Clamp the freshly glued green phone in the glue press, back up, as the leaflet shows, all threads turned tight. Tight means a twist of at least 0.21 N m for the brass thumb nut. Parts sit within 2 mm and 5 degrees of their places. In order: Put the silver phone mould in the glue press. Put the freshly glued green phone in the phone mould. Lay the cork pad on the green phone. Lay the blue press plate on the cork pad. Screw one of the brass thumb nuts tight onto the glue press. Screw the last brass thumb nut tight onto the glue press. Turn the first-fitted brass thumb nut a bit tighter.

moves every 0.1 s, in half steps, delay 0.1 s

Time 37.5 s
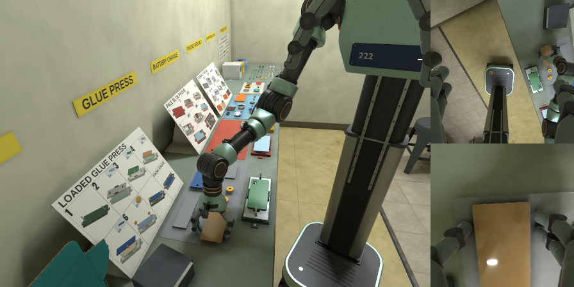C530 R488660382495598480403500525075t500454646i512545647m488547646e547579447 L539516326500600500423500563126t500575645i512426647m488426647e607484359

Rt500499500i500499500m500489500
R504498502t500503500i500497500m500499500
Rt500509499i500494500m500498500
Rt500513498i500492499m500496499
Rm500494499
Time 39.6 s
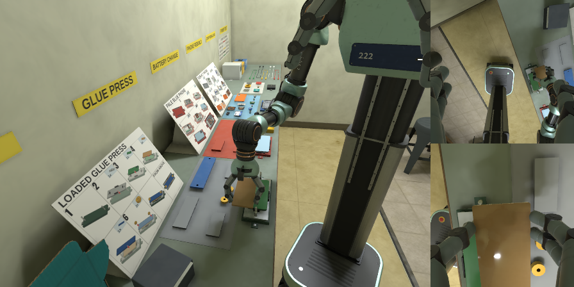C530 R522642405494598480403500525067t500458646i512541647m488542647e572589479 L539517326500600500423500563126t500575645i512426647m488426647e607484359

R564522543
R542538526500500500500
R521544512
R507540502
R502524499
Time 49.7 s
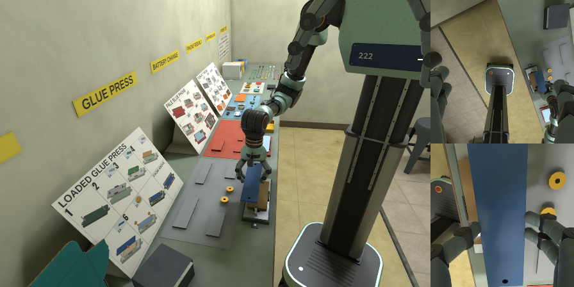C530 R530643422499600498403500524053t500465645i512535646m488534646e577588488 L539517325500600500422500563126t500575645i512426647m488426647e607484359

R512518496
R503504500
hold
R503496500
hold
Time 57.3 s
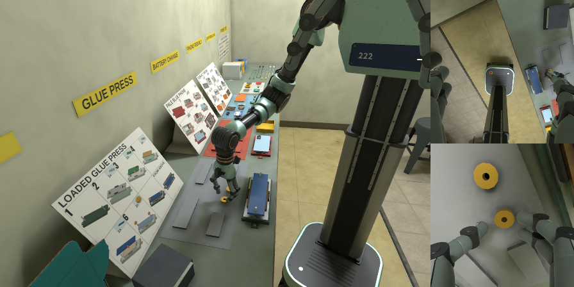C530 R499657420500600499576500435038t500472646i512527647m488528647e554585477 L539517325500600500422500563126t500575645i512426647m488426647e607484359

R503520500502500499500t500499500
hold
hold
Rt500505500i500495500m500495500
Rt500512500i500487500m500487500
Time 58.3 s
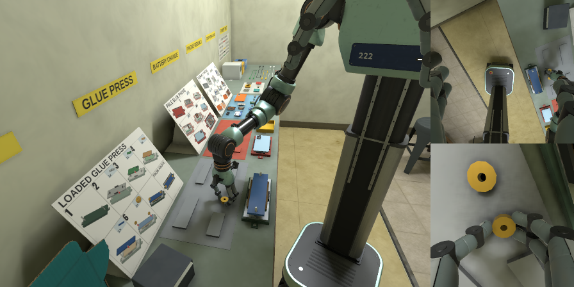C530 R499660420500600500576500435022t500480645i512519646m488519646e554585475 L539517326500600500423500563126t500575645i512426647m488426647e607484359

Rt500512496i500490497m500491497
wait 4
R501496502
hold
hold
hold
R503470500500490500500
R503440500500480500500
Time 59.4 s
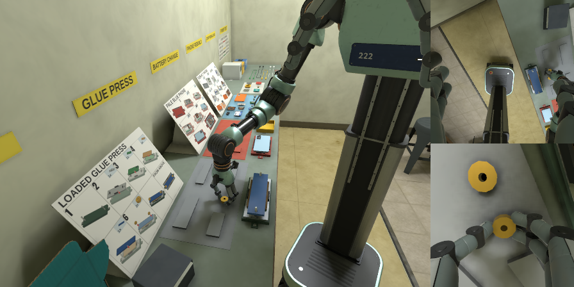C530 R499659420500600500576500435021t500481645i512519646m488519646e554585476 L539517326500600500422500563126t500575645i512426647m488426647e607484359

R506420495498470501500
R515420489500462500500
R526438481500454500500
R534460472500448500500
R544480465502446499500
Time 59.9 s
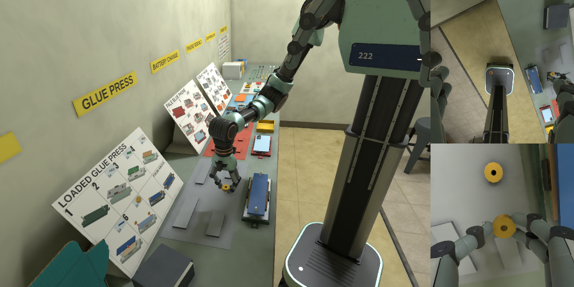C530 R502642417500600499594500465021t500481645i512519646m488519646e554584478 L539516326500600500423500563126t500575645i512426647m488426647e607484359

R548490460502446499500
R549496459500446500500
R550498461500444500500
R550498461500444500500
R549496459500444500500
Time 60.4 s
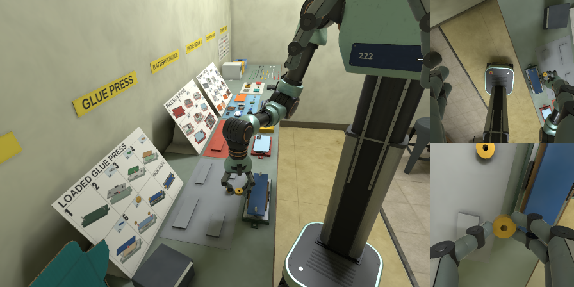C530 R514640407500600500599500514021t500481645i512519646m488519646e565589468 L539517326500600500422500563126t500575645i512426647m488426647e607484359

R548496460500444500500
R544500462500448500500
R534512472500462500500
R523524483498476501500
R509518496498488501500
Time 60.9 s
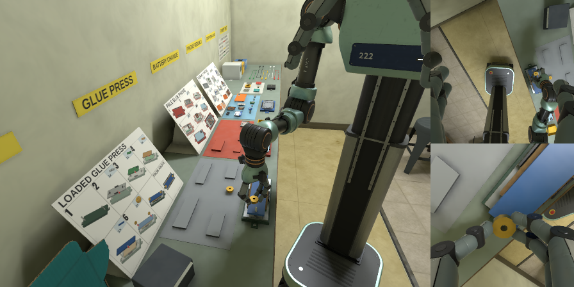C530 R525642397500600500584500554021t500481645i512519646m488519646e575590459 L539517325500600500423500563126t500575645i512426647m488426647e607484359

R504506502
hold
hold
R503498500
R503502500
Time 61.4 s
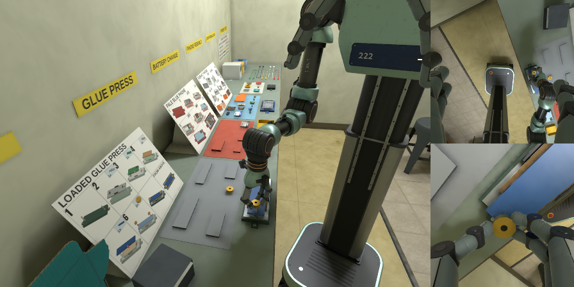C530 R525644397500600500582500557021t500481645i512519646m488519646e576590459 L539517326500600500423500563126t500575645i512426647m488426647e607484359

R503506500
R503508500
R503510500
R503510500
R503510500
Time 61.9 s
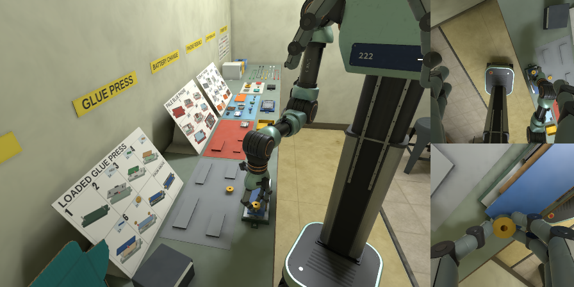C530 R525647397500600500582500557021t500481645i512519646m488519646e576590459 L539517326500600500422500563126t500575645i512426647m488426647e607484359

R503508500
R501508502
R501504502
R501500502
R501498502
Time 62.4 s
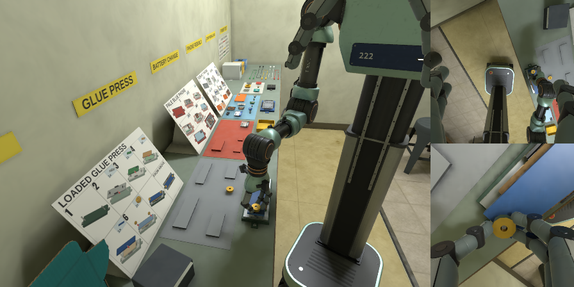C530 R525649397500600500582500557021t500481645i512519646m488519646e576590459 L539517325500600500422500563126t500575645i512426647m488426647e607484359

hold
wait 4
R501498502500546500500t500513495i500490497m500490497
R500498503500592500500t500514495i500489497
R501498504500614500500
R502498503500612500500m500489497
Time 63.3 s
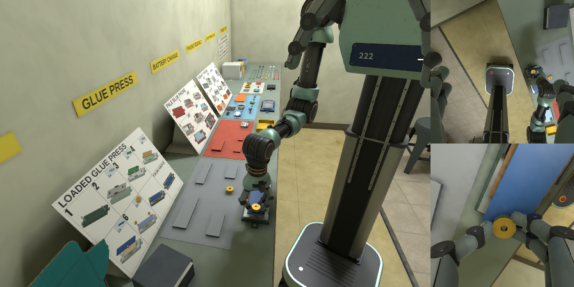C530 R525649397500600500600500508021t500481645i512519646m488519646e576590459 L539517325500600500423500563126t500575645i512426647m488426647e607484359

R502498503500614500500
R502498503500614500500
R504498502501614502500
R504498502501614502500
R504498502500614500500
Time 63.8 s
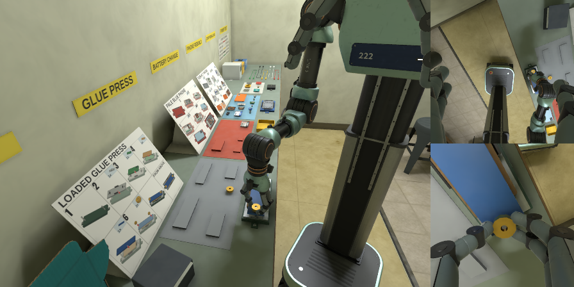C530 R525649398500600500558501418021t500481645i512519646m488519647e576590460 L539517326500600500423500563126t500575645i512426647m488426647e607484359

R503498500498614501500
R503498500500616500500
R503498500500614500500
R503498500500616500500
R504498499500614503500
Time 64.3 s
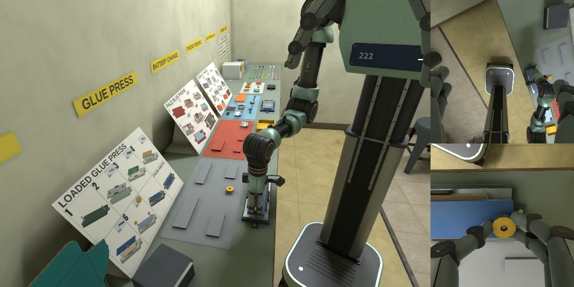C530 R526649398500600500450500413021t500481645i512518646m488519647e576590460 L539516326500600500423500563126t500575645i512426647m488426647e607484359

R503498498501612502500
R502498499500616500500
R502498499498616501500
R502498499498614501500
R502498499500612500500
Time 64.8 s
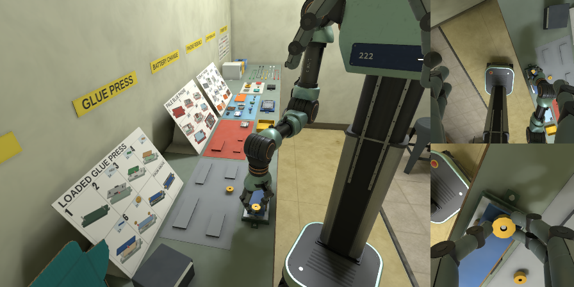C530 R526649398500600500401500489021t500481645i512518646m488518647e577590460 L539517326500600500423500563126t500575645i512426647m488426647e607484359

R500498497500614500500
R500498497500614500500
R500498500498614501500
R500498500498614501500
R500496500501614502500
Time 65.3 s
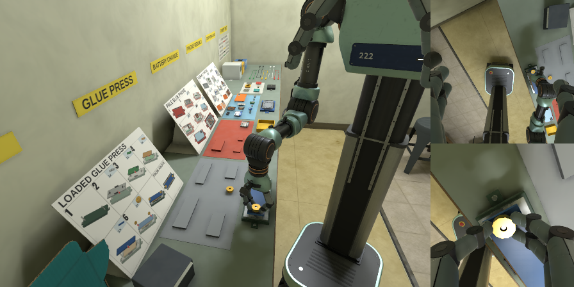C530 R526649397500600500439500579021t500481645i512518646m488519647e577590459 L539517326500600500422500563126t500575645i512426647m488426647e607484359

R500496500500616500500
R500498500500614500500t500511495i500492497m500492497
R498498501500616500500t500504499i500497499m500497499
R498498501500606500500t500499500i500501500m500501500
R500498500500568500500t500498500i500502500m500502500
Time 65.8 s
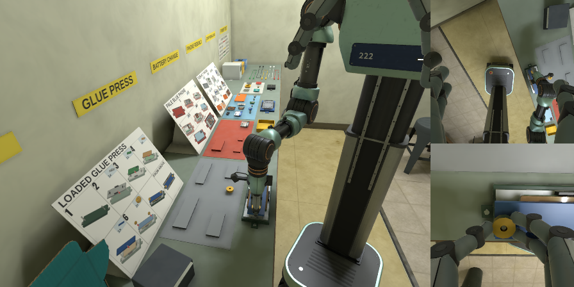C530 R525649397500600500536500593023t500480645i512519647m488520647e576590459 L539516326500600500422500563126t500575645i512426647m488426647e607484359

R503498500500526500500t500497500i500503500m500503500
Rt500496500i500504500m500503500
hold
hold
Ri500501500
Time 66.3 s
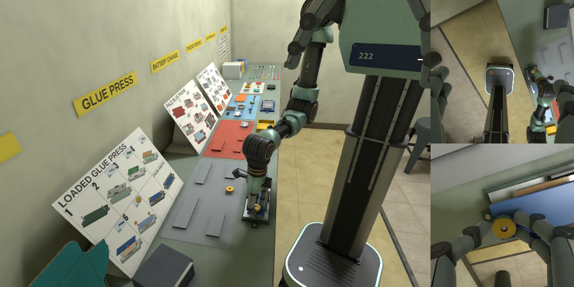C530 R525649397500600500546500589032t500475645i512523647m488524647e576590459 L539517326500600500422500563126t500575645i512426647m488426647e607484359

Ri500501500
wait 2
R503498500500454500500t500498500i500501500m500501499
R503498500500406500500
R504498502500386500500t500499500i500501500m500501500
R506498501500386500500
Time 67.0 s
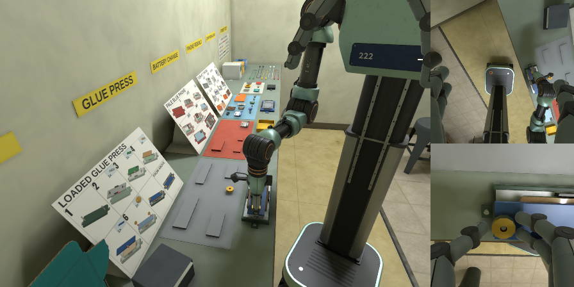C530 R526649397500600500494500600034t500474645i512524647m488525646e576590459 L539517326500600500423500563126t500575645i512426647m488426647e607484359

R506498501500386500500
R503498500500384500500
R502498503500382500500
R502498503500384500500
R502498503500386500500
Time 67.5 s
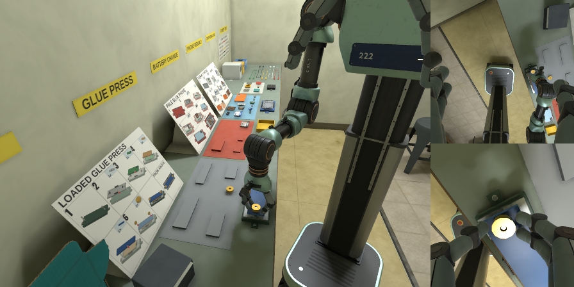C530 R526649397500600500407500536034t500474645i512525647m488525647e577590459 L539517326500600500423500563126t500575645i512426647m488426647e607484359

R502498503500386500500
R502498503500386500500
R502498503500386500500
R501498502500384500500
R501498502500384500500
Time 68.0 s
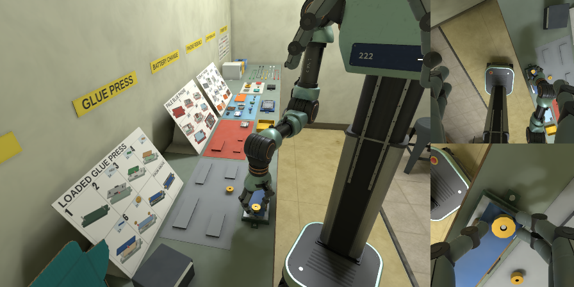C530 R526649398500600500422500438034t500474645i512525647m488525647e577590460 L539517326500600500423500563126t500575645i512426647m488426647e607484359

R501498502500384500500
R501498502502384499500
R501496502502384499500
R500496500500384500500
R500498500500386500500
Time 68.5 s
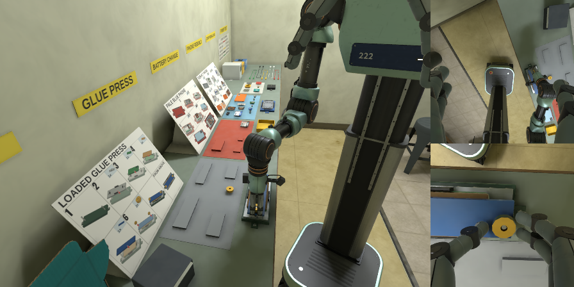C530 R526649398500600500504500400034t500474645i512525647m488525647e576590460 L539517326500600500423500563126t500575645i512426647m488426647e607484359

R500498500500384500500
R500498500500386500500
R502498499500386500500
R502498499500384500500
R502498499500386500500
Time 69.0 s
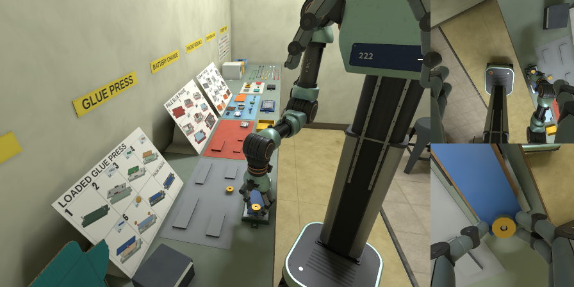C530 R525649398500600500589500454034t500474645i512525647m488525647e576590460 L539517326500600500423500563126t500575645i512426647m488426647e607484359

R502498499500386500500
R502498499500384500500t500504500i500495500m500495500
R503498500500384500500t500511500i500489500m500489500
R503498500500390500500t500504499i500497499m500497499
R503498500500432500500t500502500i500497500m500499500
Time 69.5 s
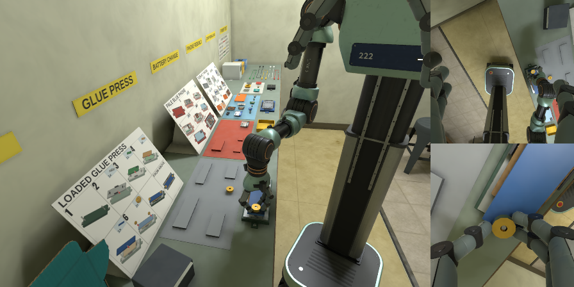C530 R525649397500600500585500552023t500480646i512519647m488520647e576590459 L539517326500600500423500563126t500575645i512426647m488426647e607484359

Rt500505499i500496499m500496499
Rt500511497i500491498m500491498
Rt500516494i500488496m500487496
R503496500501508502500i500488496
R503496500501546502500t500516494i500488496m500488496
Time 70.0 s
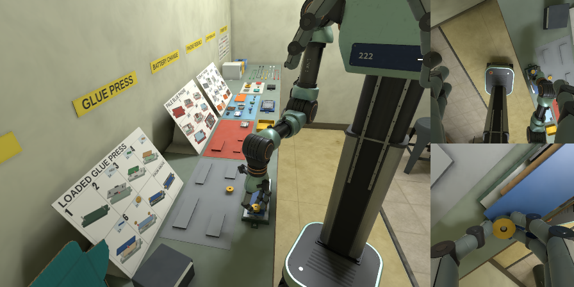C530 R525649397500600500580500560021t500481645i512518647m488519647e576590459 L539517326500600500423500563126t500575645i512426647m488426647e607484359

R503496500500588500500
R503496500498610501500m500487496
R503496500498614501500
R503496500498618501500
R503496500500614500500
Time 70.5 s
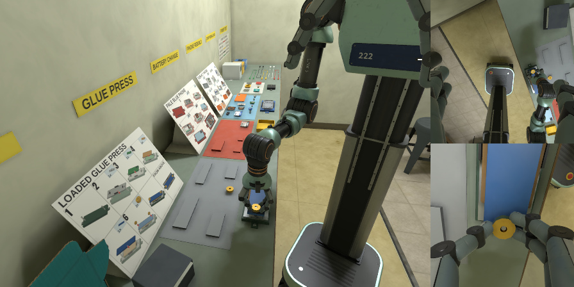C530 R525649398500600500593500463020t500481645i512517647m488519647e576590460 L539516326500600500423500563126t500575645i512426647m488426647e607484359

R503496500500616500500
R503496500500618500500
R503496500501614502500
R501496502501612502500
R501496502498616501500
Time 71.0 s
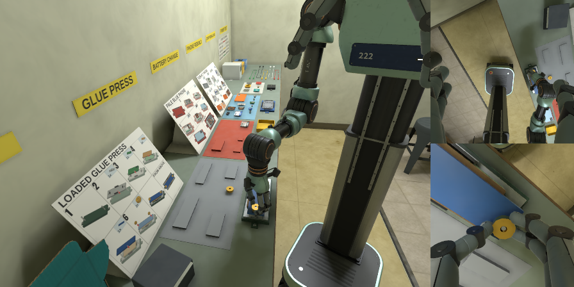C530 R526649398500600500514500401020t500481645i512517647m488519647e576590460 L539517325500600500422500563126t500575645i512426647m488426647e607484359

R501496502498614501500
R501496502500616500500
R503496500501616502500
R503496500501614502500
R501496502500616500500
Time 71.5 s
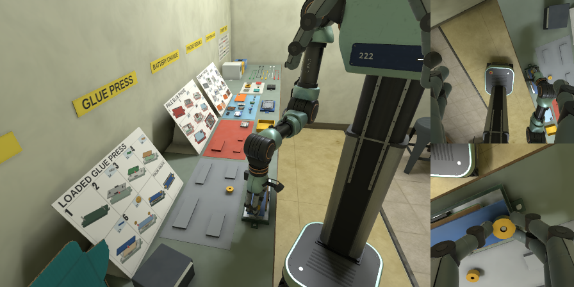C530 R526649398500600500429500430020t500481645i512517647m488519647e577590460 L539517325500600500422500563126t500575645i512426647m488426647e607484359

R501496502500618500500
R501496502500616500500
R501496502500614500500
R501496502501614502500
R501496502501614502500
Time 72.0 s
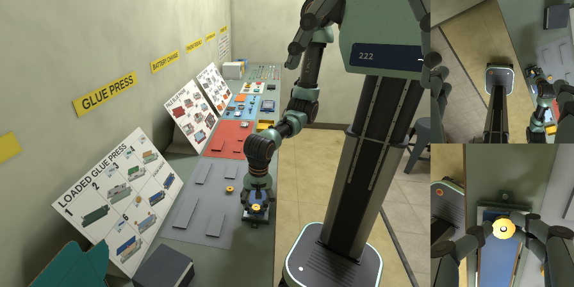C530 R526649397500600500404500528020t500481645i512517647m488519647e577590459 L539517325500600500422500563126t500575645i512426647m488426647e607484359

R501496502500614500500
R501496502500616500500
R501496502500618500500
R503496500500616500500
R503496500501616502500t500512496i500492498m500490497
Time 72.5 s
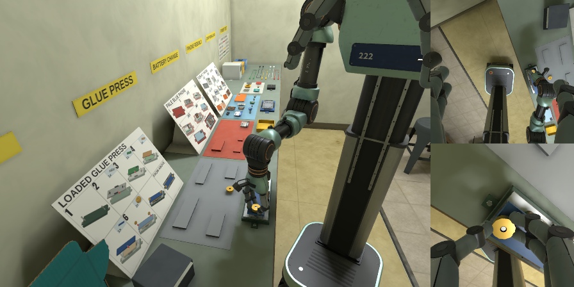C530 R525649397500600500486500599020t500481645i512517647m488519647e576590459 L539517325500600500423500563126t500575645i512426647m488426647e607484359

R503496500501616502500t500504499i500497499m500497499
R503496500498608501500t500499500i500501500m500501500
R503496500498568501500t500498500i500502500m500502500
R503496500500528500500t500497500i500503500m500503500
Rt500496500i500504500m500504500
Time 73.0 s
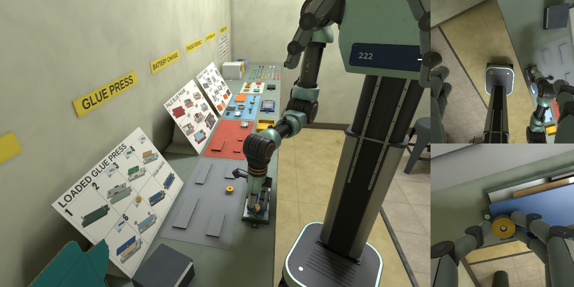C530 R526649397500600500546500589027t500477646i512520647m488522647e576590459 L539516326500600500423500563126t500575645i512426647m488426647e607484359

Ri500504500
hold
hold
R503498500500454500500t500499499i500502499m500501499
R504498502500408500500
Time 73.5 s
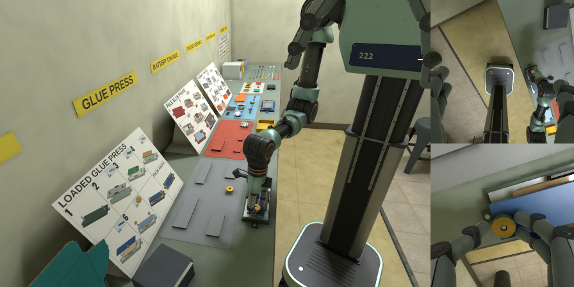C530 R525649397500600500535500594032t500475646i512524647m488525647e576590459 L539517326500600500422500563126t500575645i512426647m488426647e607484359

R504498502500388500500t500499500
R504498502500384500500i500501500
R504498499500384500500
R503498500500384500500
R504498502500384500500
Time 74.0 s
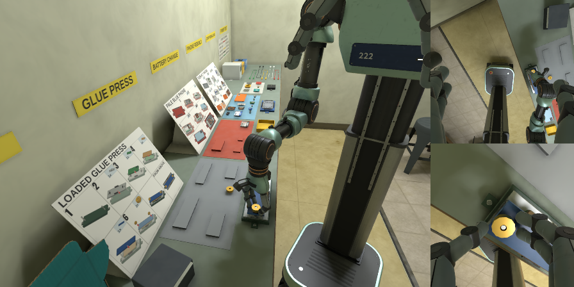C530 R526649397500600500437500578034t500474646i512525646m488525646e577590459 L539517326500600500422500563126t500575645i512426647m488426647e607484359

R502498503500384500500
R504498502500384500500
R502498503500384500500
R502498503500384500500
R502498503500384500500
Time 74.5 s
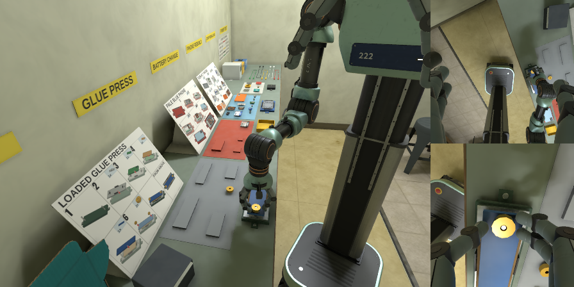C530 R526649398500600500401500484034t500474646i512525646m488525646e577590459 L539517326500600500422500563126t500575645i512426647m488426647e607484359

R502498503500386500500
R501498502500386500500
R501496502502386499500
R501496502502386499500
R498498501500386500500
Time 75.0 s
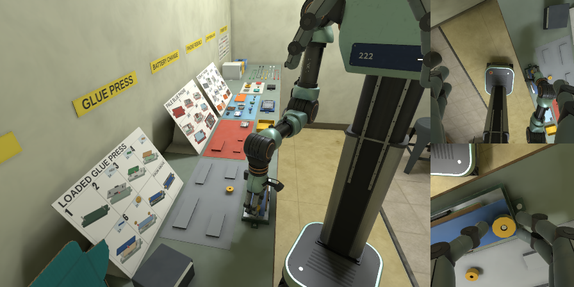C530 R526648398500600500464500407034t500474646i512525646m488525646e577590460 L539517326500600500423500563126t500575645i512426647m488426647e607484359

R498498501500384500500
R500498500500386500500
R502498499500386500500
R502498499500386500500
R502498499500384500500
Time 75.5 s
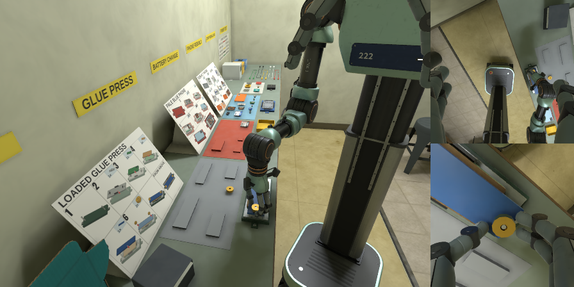C530 R525649398500600500563500422034t500474646i512525646m488525646e576590460 L539517326500600500423500563126t500575645i512426647m488426647e607484359

R500498500500386500500
R500498500500384500500
R502498499500382500500
R503498500500386500500t500505500i500497500m500496500
R504498499500384500500t500511500i500489500m500489500
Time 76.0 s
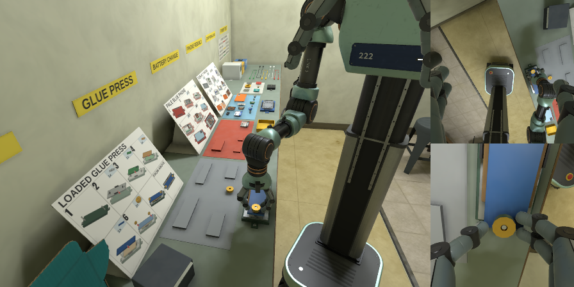C530 R525649397500600500599500515033t500475646i512524646m488525646e576590459 L539517326500600500423500563126t500575645i512426647m488426647e607484359

R504498499500394500500t500504499i500497500m500497500
R502498499500432500500t500501500i500499500m500498500
R503498500500472500500t500504498i500498499m500498499
Rt500511497i500493498m500493498
Rt500515495i500489497m500489497
